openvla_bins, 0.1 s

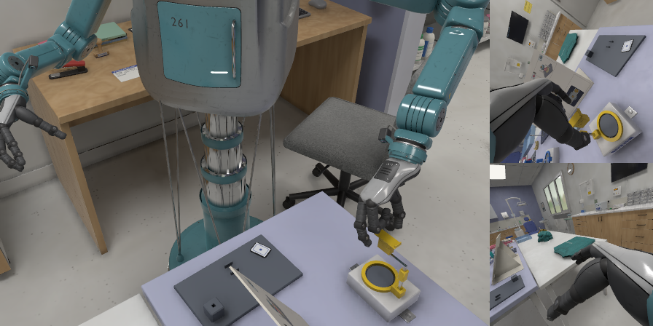R -433 -32 955, 74 67 6, -41 52 -75, 96, tips 15 -12 123, 21 106 124, 4 106 125. L 251 127 823, 17 92 35, 81 -33 48, 46, tips 15 -3 123, 15 -86 121, 6 -43 74. Base. Camera 1594, -1 -78 -63

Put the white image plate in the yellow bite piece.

128 128 128 128 128 128 255 128 128 128 128 128 128 128 128 128 117 123 130 130 125 128 85 129 123 122 129 132 127 128 128 128 128 128 128
